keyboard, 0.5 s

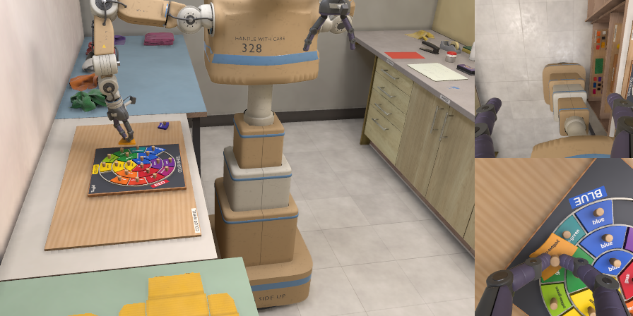R -398 810 1582, 15 97 17, 74 0 -67, 6, tips 0 -11 145, 0 12 146. L 292 389 1401, 0 100 0, -98 0 -18, 126, tips 0 75 146, 0 -74 147. Base. Camera 897, 1 49 87, 100 -3 0

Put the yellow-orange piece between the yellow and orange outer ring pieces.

R> a25 s126 e39 x6
